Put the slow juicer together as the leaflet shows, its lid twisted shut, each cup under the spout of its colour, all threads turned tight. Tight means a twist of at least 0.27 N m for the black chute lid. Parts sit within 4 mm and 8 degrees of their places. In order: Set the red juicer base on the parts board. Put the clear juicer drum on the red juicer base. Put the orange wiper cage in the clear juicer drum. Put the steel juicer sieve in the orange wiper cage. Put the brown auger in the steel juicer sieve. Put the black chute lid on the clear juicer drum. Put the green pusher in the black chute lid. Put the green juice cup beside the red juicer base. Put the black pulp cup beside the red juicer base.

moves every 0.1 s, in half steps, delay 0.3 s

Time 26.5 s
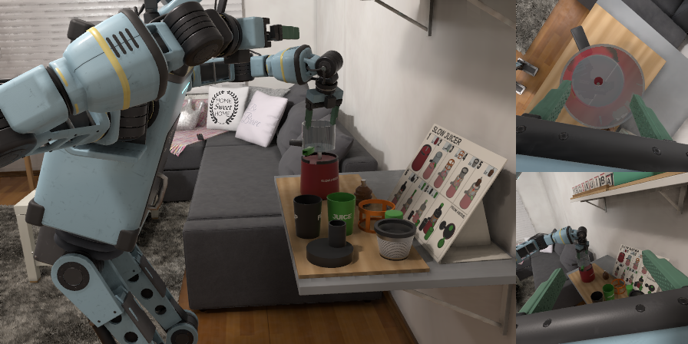C517 R503503492552506585585492449110e410526413 L549585664491595529591495542085e484536681

hold
L500504498502498500500
L501510496
L501524496
L500534498500498500500
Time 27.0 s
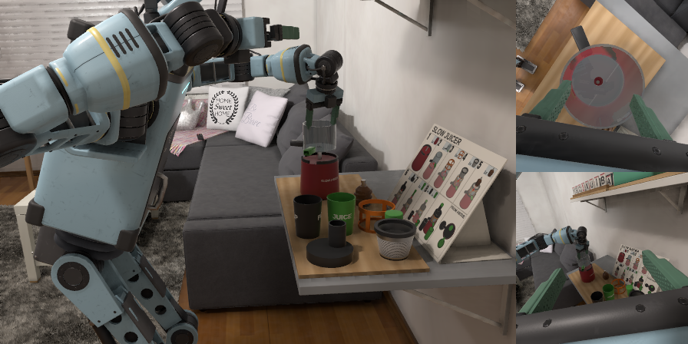C517 R503503492552506585585492449110e410526413 L549585664492596528590495543085e483536681

L500526500
hold
hold
hold
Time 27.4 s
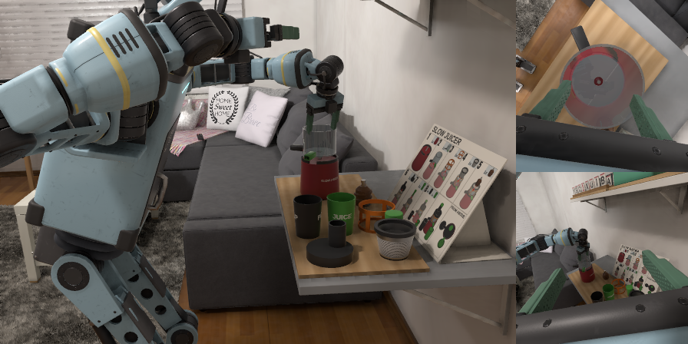C517 R503503492552506585585492449110e410526413 L550589664492595529590494544085e484538680

L500504500500502500500
L500510500
L500518500
L500522498
L500516498
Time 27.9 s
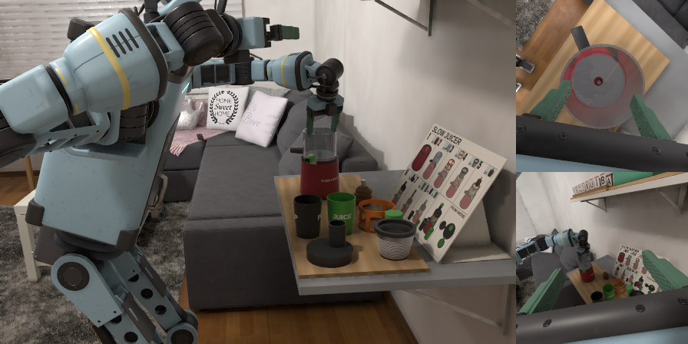C517 R503503492552506585585492449110e410526413 L550591664492595529590494544085e484538680

hold
hold
hold
L500504500500500500483
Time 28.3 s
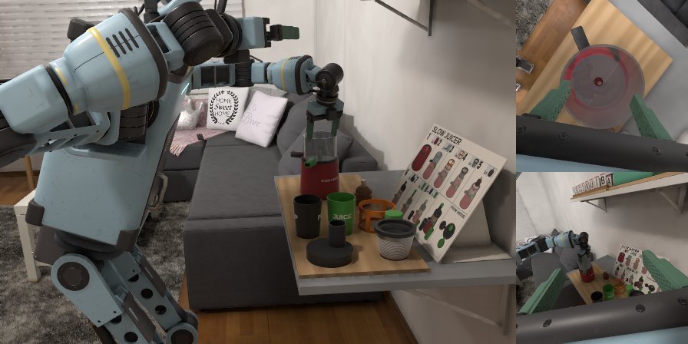C517 R503503492552506585585492449110e410526413 L550594664492595529590494543085e484540680

L500502500
hold
hold
hold
hold
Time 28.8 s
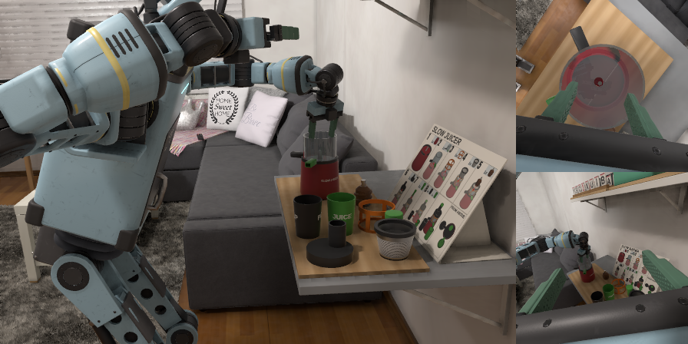C517 R503503492552506585585492449110e410526413 L550595663492595529590494543068e484540680

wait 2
L500472500
L503448495500504500500
L515444469500514500500
L526458442500526502494
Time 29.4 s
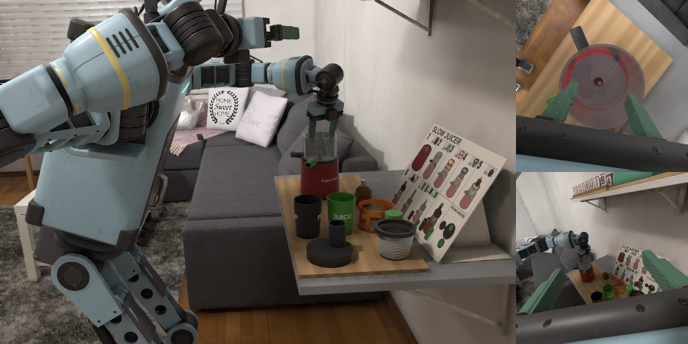C517 R503503492552506585585492449110e410526413 L550594664492595529590494543068e484540680

L533482428500534502500
L535506428500536502500e536494461
L535522428498538502500
L533528429498538502500
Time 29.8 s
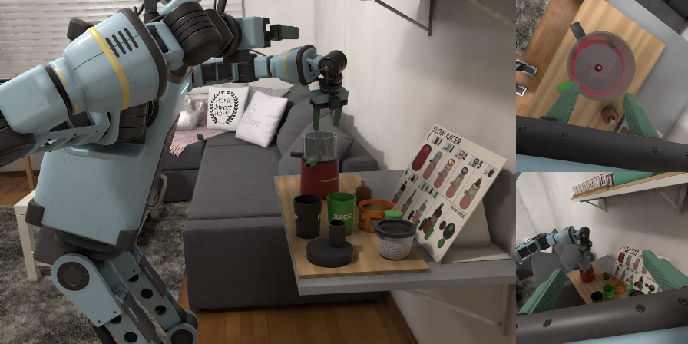C517 R503503492552506585585492449110e410526413 L554584655496596529595495531062e487536677

L530536431500538502500
L532540431500536502500
L532542431498536502500
L532542431498536502500
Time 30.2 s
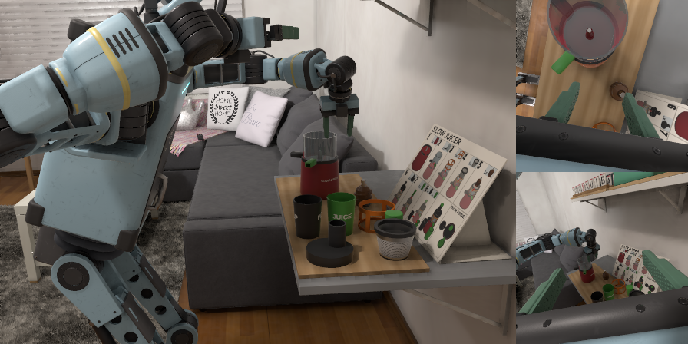C517 R503503492552507585585492449110e410526413 L561589640502596529600497503062e495536668

L530542431498538502500
L530542431500538500500
L532542431500536500500
L532544433500536502500
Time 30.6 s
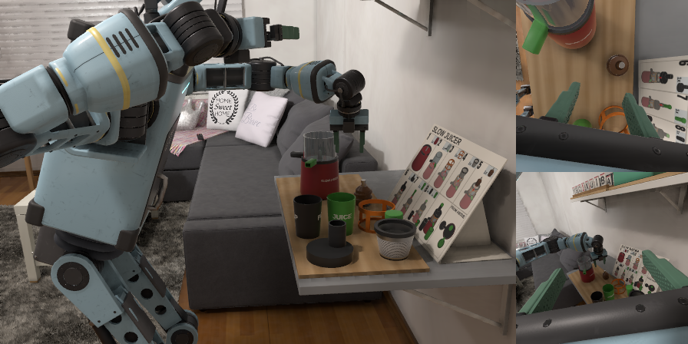C517 R503503492552507585585492449110e410526413 L568598625508596526597498476062e501540658

L532542433498538502500
L530542431498538502500
L529538435500534500500
L526538438500532500500
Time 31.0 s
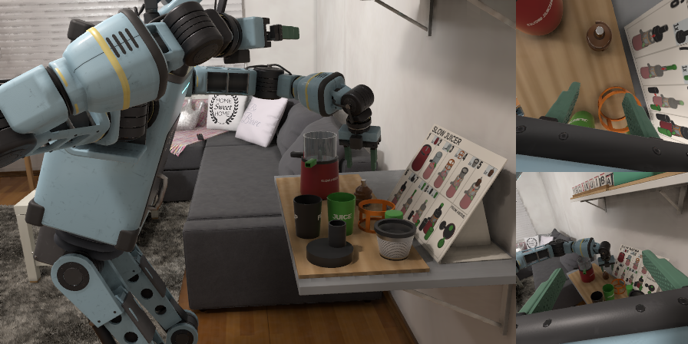C517 R503503492552507585585492449110e410526413 L574607610514596523587500450062e506545646

L521530452500526500500
L516520467500518500500
L508510483
hold
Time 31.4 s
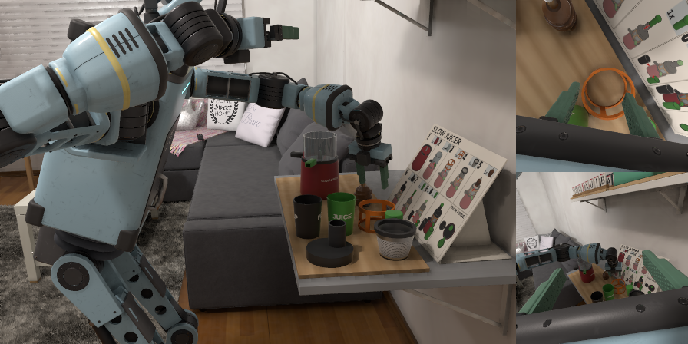C517 R503503492552507585585492449110e410526413 L580615596518597519572501430062e509549633

hold
hold
L495526495498500500500
L492550490
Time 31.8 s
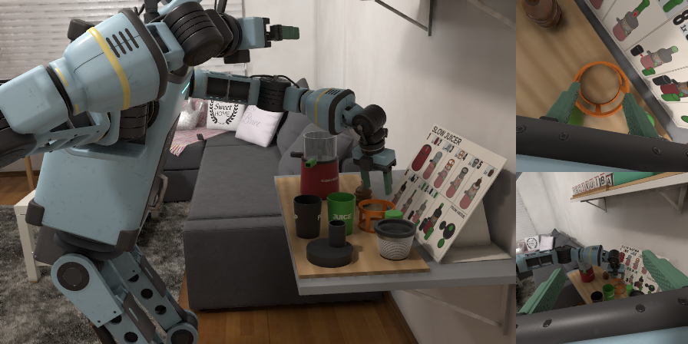C517 R503503492552506585585492449110e410526413 L582617593519597518568501426062e509551627

L495560495
L502550500500500498514
L502532502
hold
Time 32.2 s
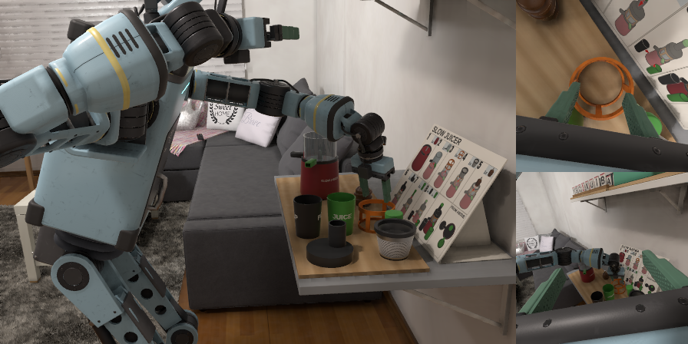C517 R503503492552506585585492449110e410526413 L581624592519597517568500426062e509554627

hold
L502502500
hold
hold
hold
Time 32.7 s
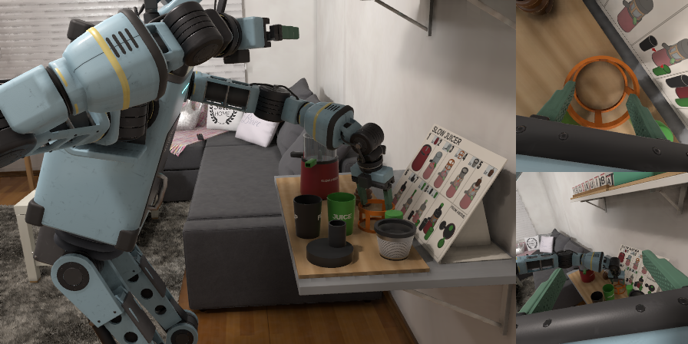C517 R503503492552506585585492449110e410526413 L581629592519596518568500426074e508557624

hold
L500498500498500500509
L500494500
L498476508500502500500
L494456519500504500500
L485438538500508500500
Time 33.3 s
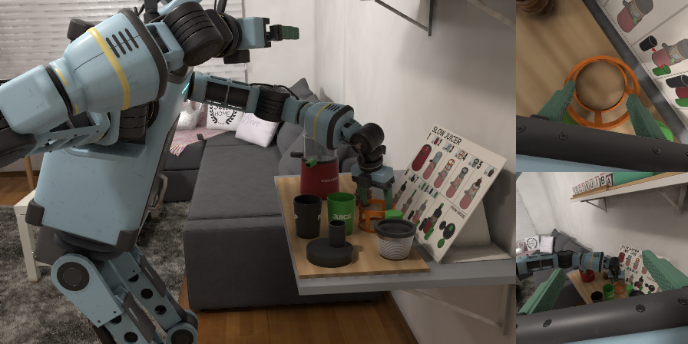C517 R503503492552506585585492449110e410526413 L581629592519597518568500426074e508557625

L476428552500514500500
L474422562500516500500
L471420563500516502500e480450588
L472420561500516502500
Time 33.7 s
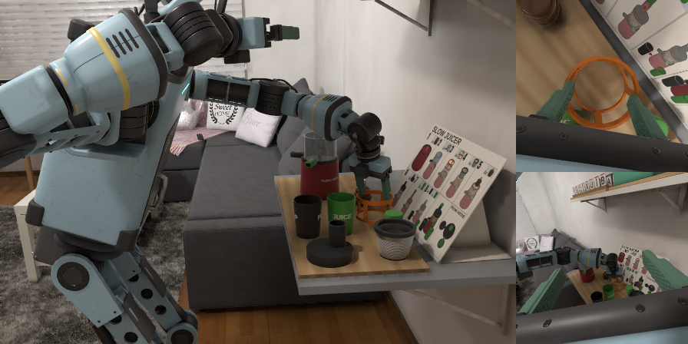C517 R503503492552506585585492449110e410526413 L579621596520597517565500424076e508553633

L472420561500516502500
L474422562500516500500
L473422564500516500500
L471422563500514502500
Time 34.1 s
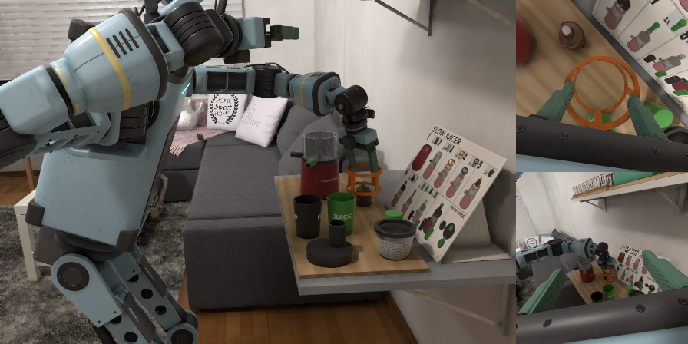C517 R503503492552506585585492449110e410526413 L573604610522596514556500417076e504543653

L473422566500514502500
L470430569500516502500
L469436575500518500500
L465448580500518500500
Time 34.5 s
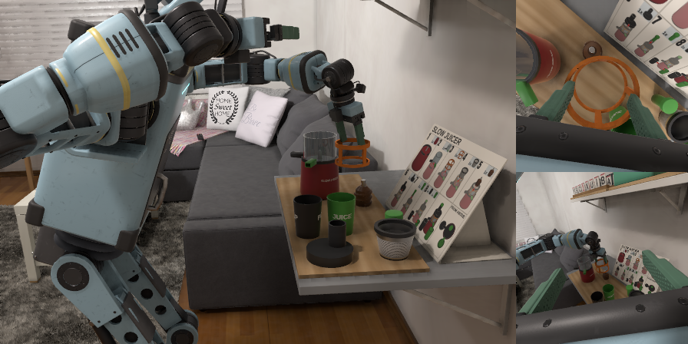C517 R503503492552506585585492449110e410526413 L567587623524596511546499411076e496535667

L462458584500516500500
L459474589500516502500e435490553
L461488592500516502500
L462502586500514500500
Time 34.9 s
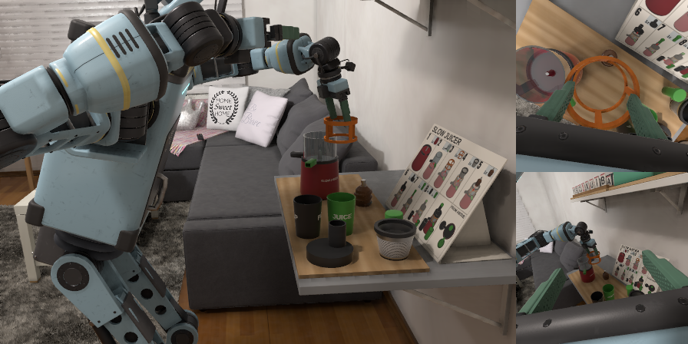C517 R503503492552506585585492449110e410526413 L561573639525596508534499406076e485530680

L467510574500512500500
L479520548500508500500
L490528524
L498520508
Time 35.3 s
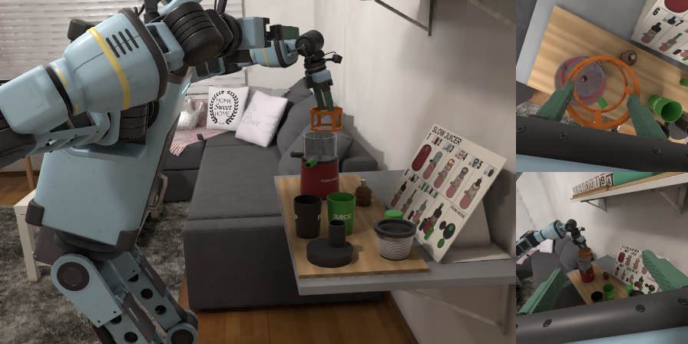C517 R503503492552506585585492449110e410526413 L552570658525597505523499403076e470530690

L500506502
hold
hold
hold
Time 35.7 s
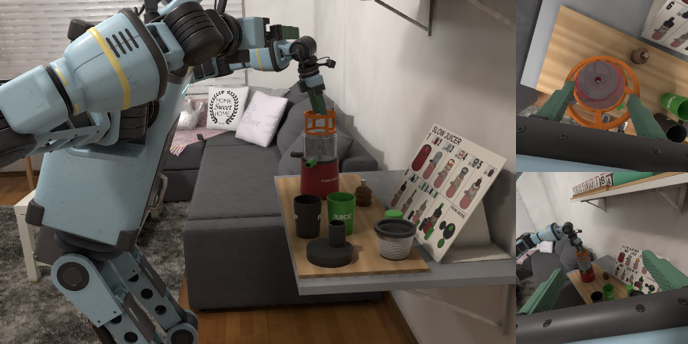C517 R503503492552506585585492449110e410526413 L549574665526597504519499402076e465532693

L500502500
L500506500502502500500
L498514502
L498518500
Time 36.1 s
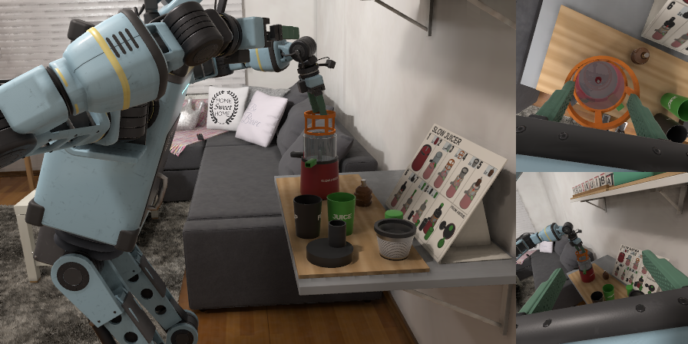C517 R503503492552506585585492449110e410526413 L549574665526597504519499402076e465532694

L500520500
L502520500
L500514500
hold
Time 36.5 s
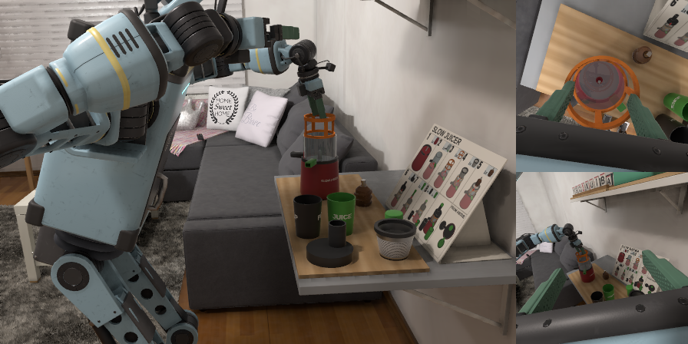C517 R503503492552506585585492449110e410526413 L549577665525597505518500402076e465533694

hold
hold
L500530502
L502560502
L502572500
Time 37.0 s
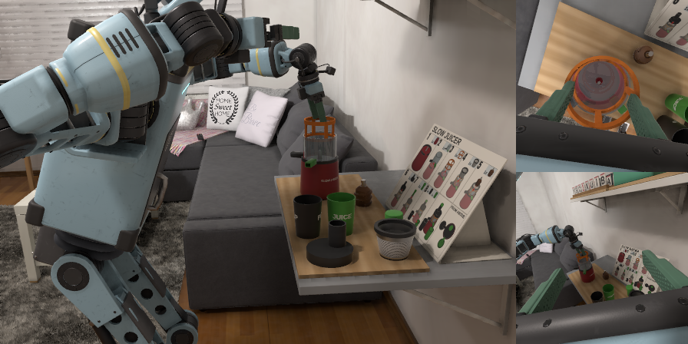C517 R503503492552506585585492449110e410526413 L549580665525597505518500402076e465534694

L502564500
L500548500
L498532500e500502500
L500514500
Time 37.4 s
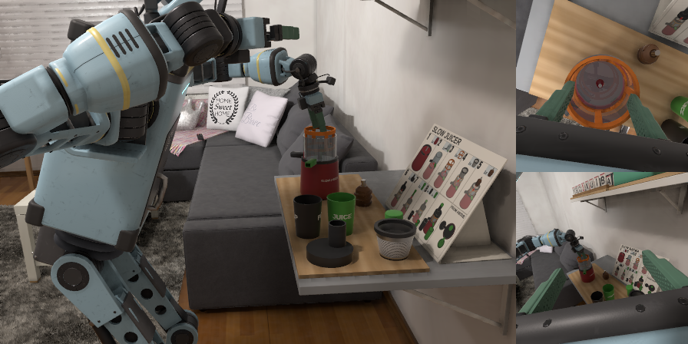C517 R503503492552506585585492449110e410526413 L549590666525597505518500402076e465537694

L500504500
hold
hold
L500502500500500500486
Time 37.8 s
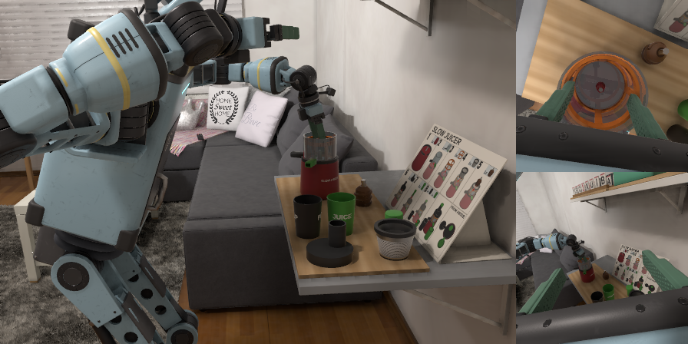C517 R503503492552506585585492449110e410526413 L549597666526597505518500402076e465538694

L500500500
hold
hold
hold
hold
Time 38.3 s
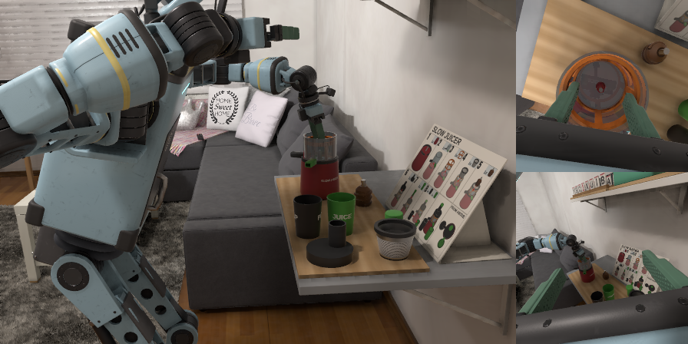C517 R503503492552506585585492449110e410526413 L549597666526597505518501402062e465538694

L500474500
L501448496
L507432477500504498500
L513438454501508494488
L519466426502512490500
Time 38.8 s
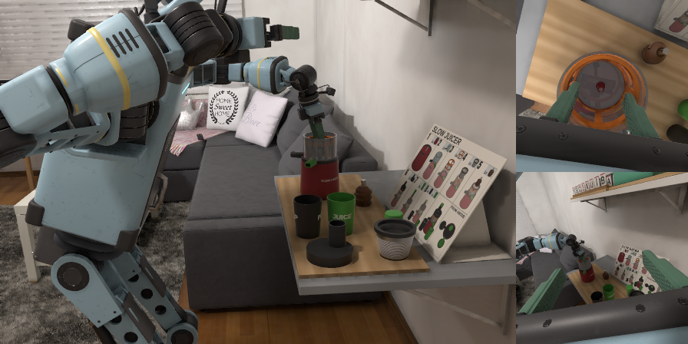C517 R503503492552506585585492449110e410526413 L549595666526597505518500402062e464538694

L523502407501516488500
L525524399501516488500e545506473
L527528401501516488500e546506471
L527528400501516488500
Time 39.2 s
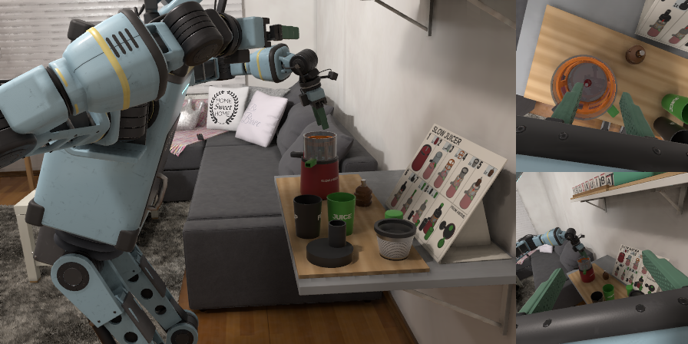C517 R503503492552506585585492449110e410526413 L552583657530595505513501401050e468535692

L525530401499516487500
L525530401499516487500
L524530403499516487500
L525530401499516485500e546518453
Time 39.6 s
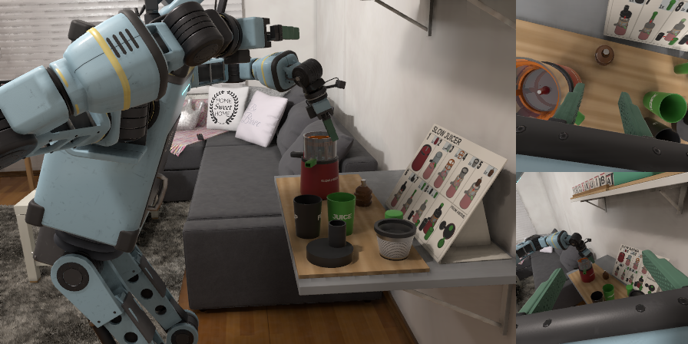C517 R503503492552507585585492449110e410526413 L557589635539592501501501400050e478537685

L525530401497516485500e544518451
L525528399497518487500e543522446
L525530401497518487500e542526442
L525528401497516487500e539526439
